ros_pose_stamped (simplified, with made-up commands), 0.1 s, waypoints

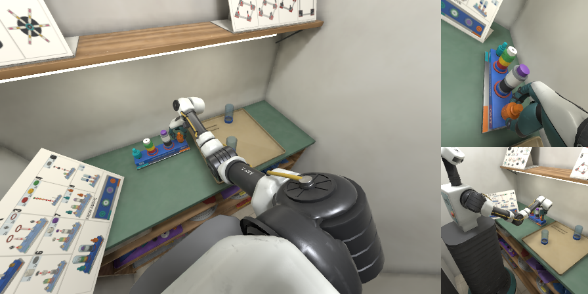R 630 -221 78, -1 0 -100, 69 72 0, 29, tips 14 25 124, 24 70 125, 6 69 126, -10 40 63, -21 39 56. Base. Head -38 50. Camera 61 -52 669, 49 -39 -78, -62 -79 1
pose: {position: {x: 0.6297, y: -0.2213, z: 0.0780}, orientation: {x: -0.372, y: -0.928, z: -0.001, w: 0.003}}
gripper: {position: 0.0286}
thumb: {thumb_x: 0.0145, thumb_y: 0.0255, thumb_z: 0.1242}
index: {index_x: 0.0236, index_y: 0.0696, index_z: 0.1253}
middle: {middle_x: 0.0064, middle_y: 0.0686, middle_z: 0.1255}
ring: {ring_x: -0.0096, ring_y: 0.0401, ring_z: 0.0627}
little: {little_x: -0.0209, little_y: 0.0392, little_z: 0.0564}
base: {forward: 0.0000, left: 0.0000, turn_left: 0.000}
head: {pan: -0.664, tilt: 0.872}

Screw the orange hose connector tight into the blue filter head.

pose: {position: {x: 0.6301, y: -0.2211, z: 0.0788}, orientation: {x: -0.659, y: -0.752, z: 0.001, w: 0.001}}
gripper: {position: 0.0143}
thumb: {thumb_x: 0.0159, thumb_y: 0.0371, thumb_z: 0.1212}
index: {index_x: 0.0226, index_y: 0.0628, index_z: 0.1233}
middle: {middle_x: 0.0062, middle_y: 0.0619, middle_z: 0.1236}
ring: {ring_x: -0.0096, ring_y: 0.0402, ring_z: 0.0588}
little: {little_x: -0.0208, little_y: 0.0395, little_z: 0.0539}
head: {pan: -0.661, tilt: 0.873}
